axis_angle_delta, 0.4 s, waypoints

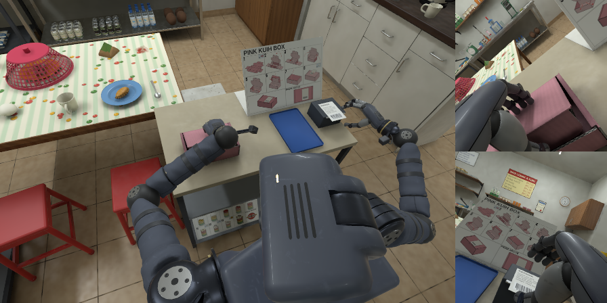R 489 -555 913, 68 33 -66, 70 -1 71, 57, tips 15 11 124, 21 83 126, 4 83 125, -12 84 122, -28 85 109. L 577 -21 877, 20 -1 -98, -98 4 -20, 67, tips 15 -6 125, 21 -86 125, 4 -89 125, -12 -83 122, -28 -83 109. Base. Camera 2 169 1596, 56 -22 -80, -34 -94 3

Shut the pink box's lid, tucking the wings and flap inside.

right position: -0.2 -2.5 -0.7; rotation: -0.14 -0.99 0.00 2.5; gripper: 5.8; thumb: 0.0 -0.1 0.0; index: 0.0 0.0 0.0; middle: 0.0 0.0 0.0; ring: 0.0 0.0 0.0; little: 0.0 -0.1 0.0
left position: -0.1 0.0 -0.3; rotation: -0.03 1.00 0.00 0.6; gripper: 5.2; thumb: -0.1 -0.5 0.0; index: 0.0 0.4 0.0; middle: 0.0 0.6 0.0; ring: 0.0 0.2 0.0; little: 0.0 0.0 0.0
base: 0.0 0.0 0.0
